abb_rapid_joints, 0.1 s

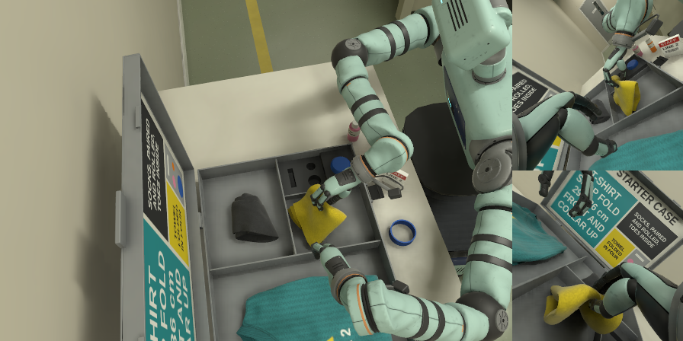R joints 119 7 -74 87 71 -108 131, 514 232 98, 33 16 -93, 92 18 36, 6, tips 8 32 103, 17 49 104, 4 52 105. L joints 53 79 9 83 155 -123 -2, 531 403 168, 6 -14 -99, -40 90 -15, 47, tips 12 -10 104, 18 -69 105, 3 -70 105. Torso joints 95. Base. Camera 627 662 1024, 4 -50 -86, -100 4 -7
T_ROB_R: MoveAbsJ [119.1,7.2,-73.9,87.5,71.2,-107.6,130.7], vmax, fine, tool0;
T_ROB_R: g_MoveTo 6.4;
T_ROB_R: Set_thumb [7.8,31.6,102.7];
T_ROB_R: Set_index [17.3,49.3,104.3];
T_ROB_R: Set_middle [3.6,51.9,105.0];
T_ROB_L: MoveAbsJ [52.7,78.6,9.5,83.4,154.9,-122.5,-1.7], vmax, fine, tool0;
T_ROB_L: g_MoveTo 47.2;
T_ROB_L: Set_thumb [12.4,-9.5,104.5];
T_ROB_L: Set_index [17.9,-69.2,105.4];
T_ROB_L: Set_middle [3.3,-69.5,105.3];
Set_torso [95.3];
Set_base [0.0,0.0,0.0];

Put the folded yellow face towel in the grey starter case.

T_ROB_R: MoveAbsJ [118.6,6.9,-74.5,89.3,71.6,-109.5,133.3], vmax, fine, tool0;
T_ROB_R: g_MoveTo 0.0;
T_ROB_R: Set_thumb [14.7,45.7,97.8];
T_ROB_R: Set_index [16.8,39.8,100.6];
T_ROB_R: Set_middle [3.7,45.4,102.3];
T_ROB_L: g_MoveTo 47.5;
T_ROB_L: Set_thumb [12.6,-10.0,104.5];
T_ROB_L: Set_index [17.9,-69.0,105.4];
T_ROB_L: Set_middle [3.3,-68.9,105.3];
Set_base [0.0,0.2,0.0];
